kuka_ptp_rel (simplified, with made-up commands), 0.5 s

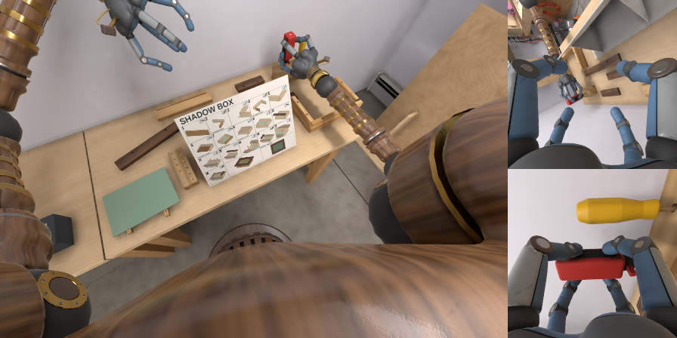R joints 74 47 -88 91 3 -3 -90, 898 -400 178, 97 23 0, -17 70 -69, 53, tips 0 -36 177, 38 -1 177, -2 37 177, -39 2 177. L joints 35 78 -64 81 114 -93 -16, 725 56 366, -24 -66 -71, -49 71 -50, 114, tips 0 66 179, 67 0 179, 0 -67 179, -66 0 178. Torso joints 320. Base. Camera 97 -17 742, 40 -11 -91, -26 -97 0

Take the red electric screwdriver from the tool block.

R: PTP_REL {A1 0.21, A2 5.19, A3 0.26, A4 5.32, A5 2.17, A6 -5.37, A7 3.06}
R: GRIP(38.5)
R: SET_index({index_x -0.9, index_y 1.4, index_z 0.0})
R: SET_middle({middle_x 1.0, middle_y 0.2, middle_z 0.0})
R: SET_ring({ring_x -0.1, ring_y -2.1, ring_z -1.0})
L: PTP_REL {A1 -0.03, A2 0.00, A3 -0.01, A4 -0.07, A5 0.00, A6 -0.01, A7 -0.04}
L: GRIP(113.7)
